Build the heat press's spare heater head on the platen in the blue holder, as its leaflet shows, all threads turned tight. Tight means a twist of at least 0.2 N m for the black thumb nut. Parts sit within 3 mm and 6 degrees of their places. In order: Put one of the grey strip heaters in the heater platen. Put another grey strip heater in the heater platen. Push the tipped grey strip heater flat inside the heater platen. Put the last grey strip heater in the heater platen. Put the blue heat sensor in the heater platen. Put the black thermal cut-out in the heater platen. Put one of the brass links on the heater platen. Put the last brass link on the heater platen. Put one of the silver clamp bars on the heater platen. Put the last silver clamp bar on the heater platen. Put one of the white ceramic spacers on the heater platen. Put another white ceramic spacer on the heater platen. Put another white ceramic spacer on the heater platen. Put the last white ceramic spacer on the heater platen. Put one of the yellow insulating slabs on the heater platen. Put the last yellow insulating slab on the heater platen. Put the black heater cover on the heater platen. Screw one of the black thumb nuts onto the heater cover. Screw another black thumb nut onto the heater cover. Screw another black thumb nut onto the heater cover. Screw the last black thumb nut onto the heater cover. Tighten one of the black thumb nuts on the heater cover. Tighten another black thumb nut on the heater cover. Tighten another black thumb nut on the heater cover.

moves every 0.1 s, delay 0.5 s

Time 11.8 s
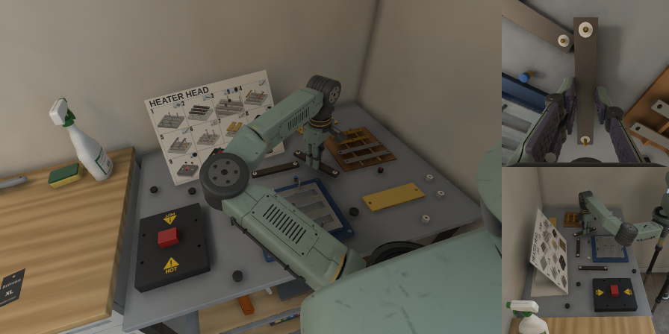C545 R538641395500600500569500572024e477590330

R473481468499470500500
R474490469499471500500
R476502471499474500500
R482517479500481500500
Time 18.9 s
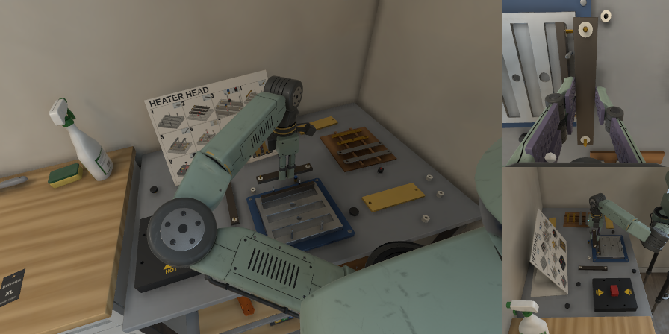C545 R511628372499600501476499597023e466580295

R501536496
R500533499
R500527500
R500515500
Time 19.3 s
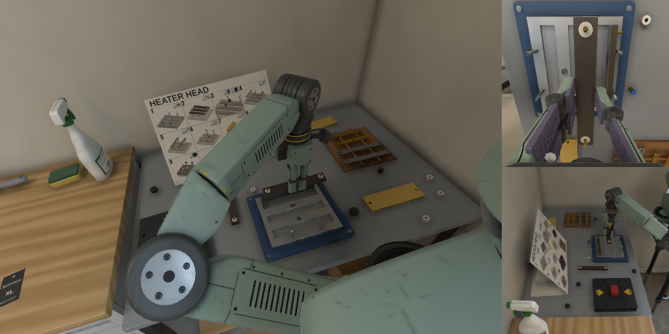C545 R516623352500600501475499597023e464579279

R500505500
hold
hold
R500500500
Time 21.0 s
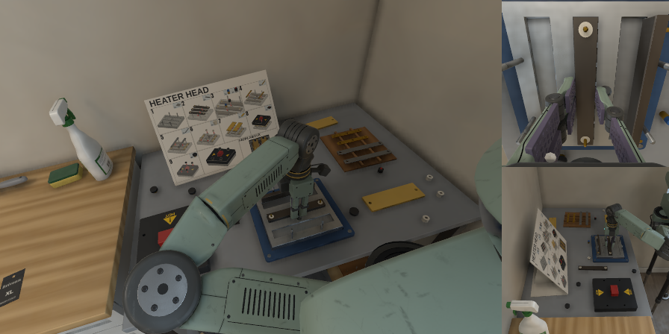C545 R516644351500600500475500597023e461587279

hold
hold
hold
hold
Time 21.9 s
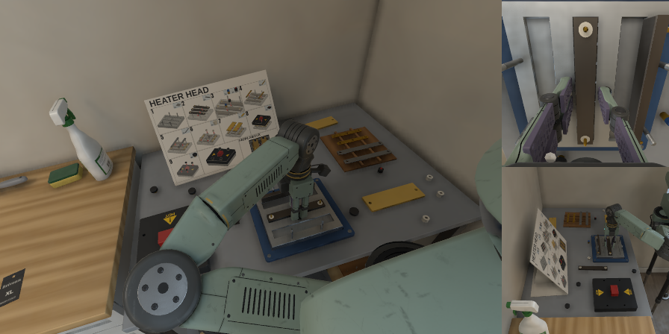C545 R516644351500600500475500597033e461587279

R492498529
R492501526
R494501520
R497500511
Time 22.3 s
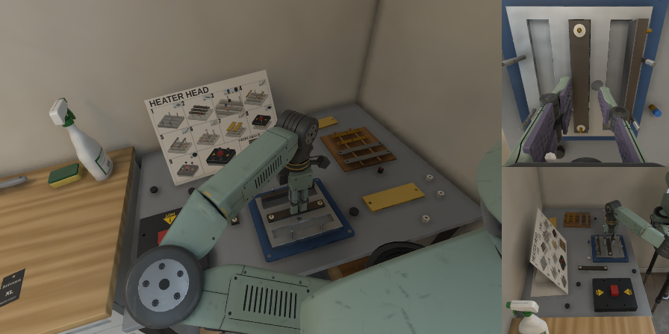C545 R515637355500600500475500597032e462584282

R499500504
hold
hold
hold
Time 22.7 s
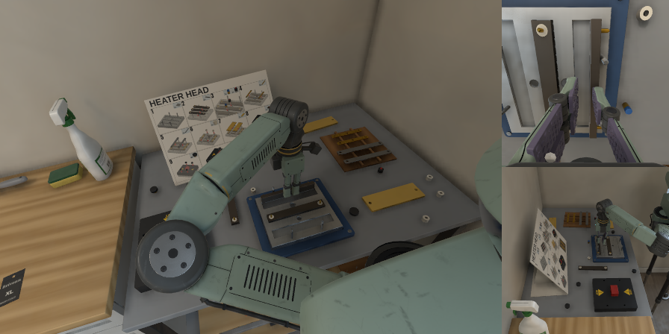C545 R512637366500600500475500597018e463584291

R500502500
R500504500
R500505500
R500505500
R500506500
R500506500
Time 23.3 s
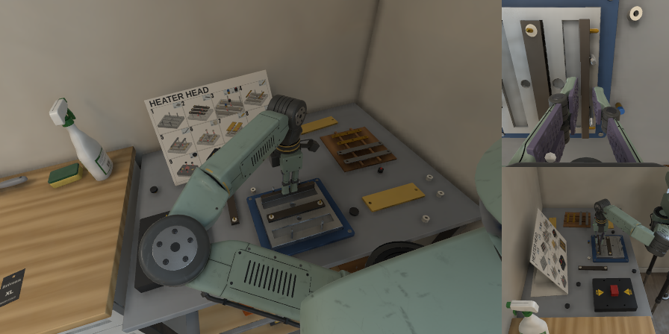C545 R512637367500600500475500597018e463584291

R500505499
R500504499
R500503498
R501501497
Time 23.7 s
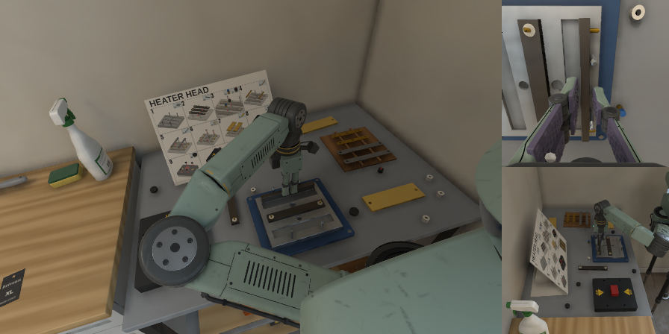C545 R512639367500600500475500597018e463585291

R501499497
R501499497
R501499498
R501499498
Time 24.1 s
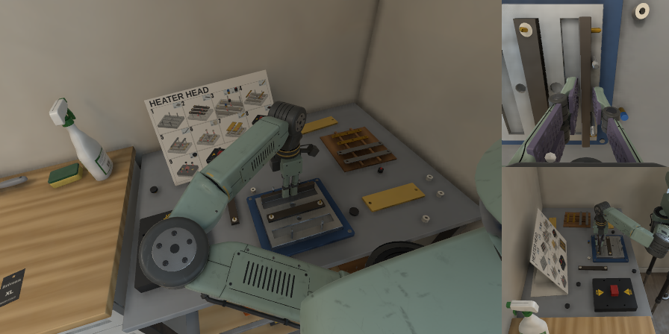C545 R512642367500600500475500597018e462586291

hold
hold
hold
R500500500500500500504
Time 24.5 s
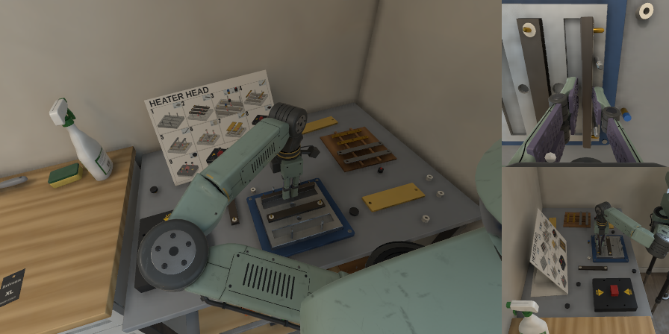C545 R512641365500600500475500597018e462586290

hold
hold
hold
R500501500500500500504
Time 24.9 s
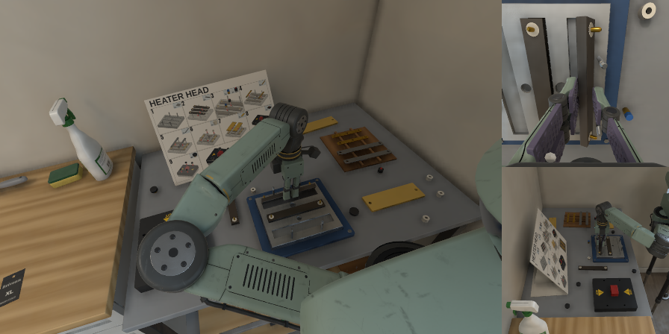C545 R513641365500600500475500597018e462586290

hold
R500502500500500500505
R500503500
R500504499500500500504
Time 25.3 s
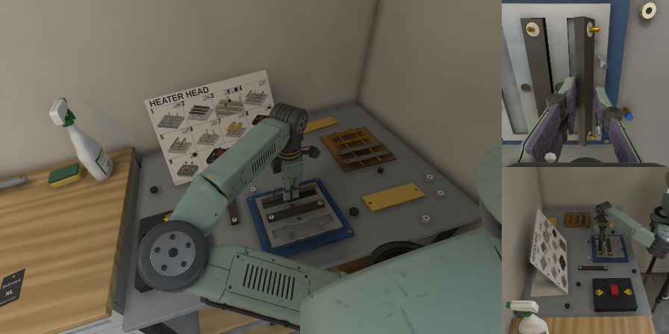C545 R513641365500600500475500597022e462586290

R500504500
R500503500500500500503
R500502500
R500502499
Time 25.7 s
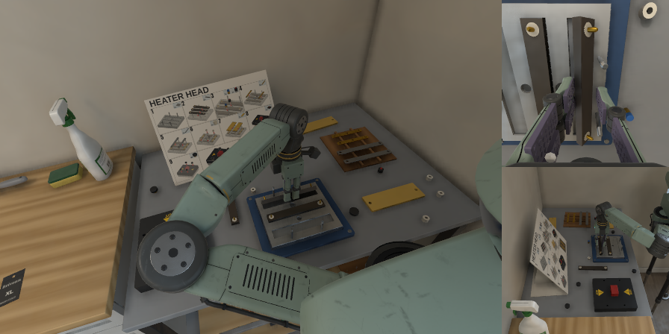C545 R513642365500600500475500597029e462586290

hold
hold
hold
R500487500500499500500
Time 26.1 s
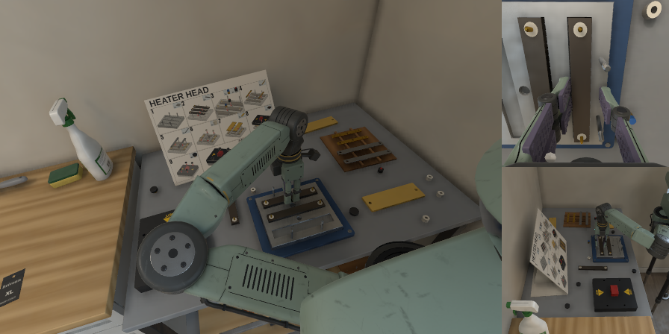C545 R513643365500600500475500597037e462587290

R497473502500497500500
R488466508500491500500
R477467514500483500500
R468480519500476500500e501499506
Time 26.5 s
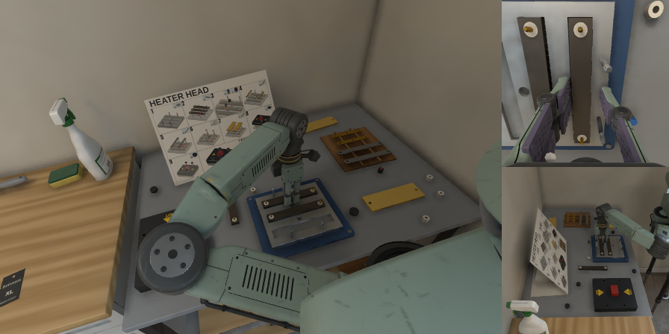C545 R513644365500600500475500597037e462587290

R464496522500473500500e498508509
R462507524500471500500e499506510
R462510523500471501500e501500509
R462510522500470501500
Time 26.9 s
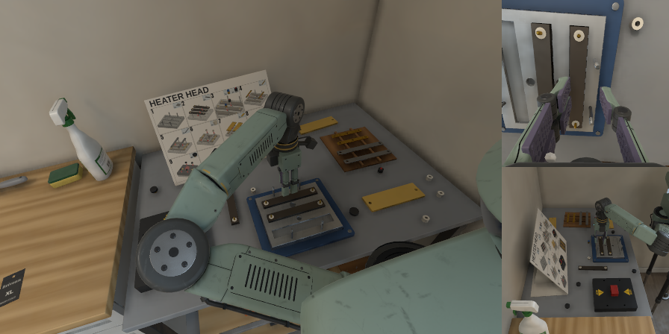C545 R507631368500600500461500592037e464581289

R464510518500471501500
R466511512500471501500
R468511504501471501500
R472510493501471501500
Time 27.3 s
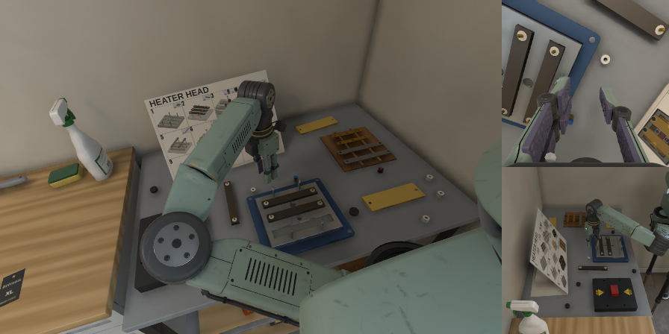C545 R492631378500600500427500569036e464583293

R476510482500471500500e493511480
R482510471500472500500e492514471
R485512466500473501500
R490512470500479501500
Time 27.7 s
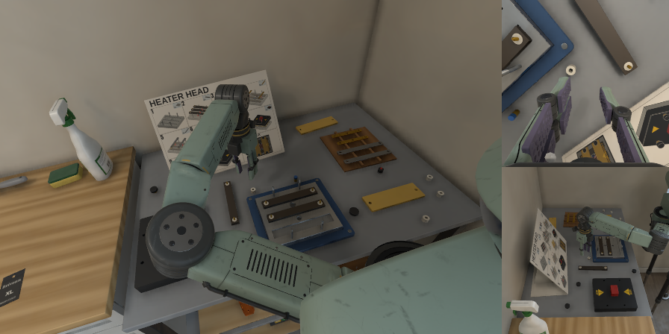C545 R478636383500600500405500532037e464583295

R494511479500486500500
R497508490500493499500
R499503497
hold
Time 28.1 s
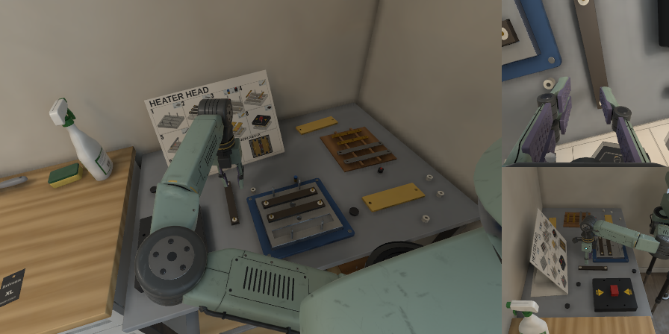C545 R469640373500600500400500491037e462587283

hold
R500506500
R499511500
R500513500
